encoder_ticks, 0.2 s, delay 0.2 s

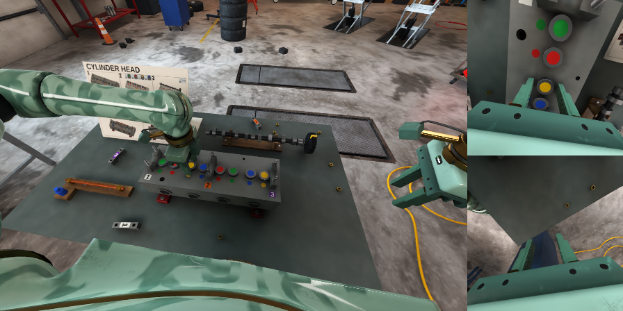R joints 109 82 -96 135 135 -114 21, 323 -330 209, -1 1 -100, 95 -33 -1, 44. L joints 100 47 -107 124 112 -93 15, 381 186 115, 0 2 -100, 100 0 0, 45. Torso joints 353. Base. Camera 133 10 530, 59 9 -80, 15 -99 0
3292,2977,955,3589,3579,749,2283,44,3189,2582,833,3460,3327,988,2222,45,353,0,0,2048

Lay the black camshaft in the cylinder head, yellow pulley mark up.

3216,2784,956,3449,3487,830,2235,44,3205,2529,865,3331,3394,969,2146,45,353,0,0,2048
